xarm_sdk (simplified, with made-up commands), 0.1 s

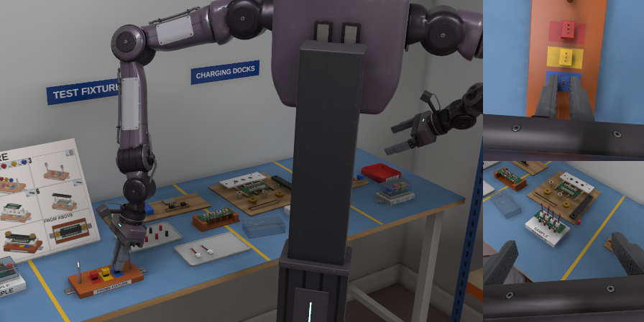R 348 -156 279, 21 83 -52, 97 -11 22, 110. L -130 502 41, -23 23 -94, 70 71 1, 13. Base. Camera -1461 -112 922, 90 20 -38, 23 -97 2
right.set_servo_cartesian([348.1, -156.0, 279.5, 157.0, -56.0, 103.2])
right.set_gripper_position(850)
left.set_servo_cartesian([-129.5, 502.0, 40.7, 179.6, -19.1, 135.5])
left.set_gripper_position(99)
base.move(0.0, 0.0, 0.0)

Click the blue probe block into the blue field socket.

right.set_servo_cartesian([347.6, -155.3, 279.9, 156.9, -55.9, 103.3])
left.set_servo_cartesian([-128.5, 499.3, 31.0, 179.7, -18.4, 135.8])
left.set_gripper_position(52)
